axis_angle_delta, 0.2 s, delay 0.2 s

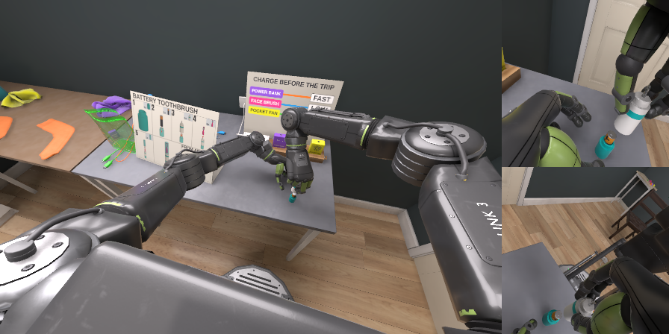R 439 -53 126, 0 1 -100, -89 -45 0, 17, tips 15 30 124, 24 61 126, 6 62 125, -10 43 56, -22 42 51. L 478 -35 52, -65 -39 -65, -51 86 0, 53, tips 15 -13 124, 24 -81 125, 6 -81 125, -10 -40 66, -21 -39 59. Base. Camera 98 21 619, 59 17 -79, 27 -96 0

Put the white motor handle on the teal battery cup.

right position: -0.7 -0.1 -1.9; gripper: 0.2; thumb: 0.3 1.9 -0.6; index: -0.2 -1.0 -0.3; middle: 0.0 -0.8 -0.3; ring: 0.0 -0.1 0.1; little: 0.0 0.0 0.0
left position: -2.8 -1.4 -2.4; rotation: -0.22 0.97 0.05 0.6; gripper: 3.8; thumb: 0.0 -0.8 0.0; index: 0.0 0.8 0.0; middle: 0.0 0.9 0.0; ring: 0.0 0.0 0.0; little: 0.0 0.0 0.0
base: 0.0 0.0 0.0
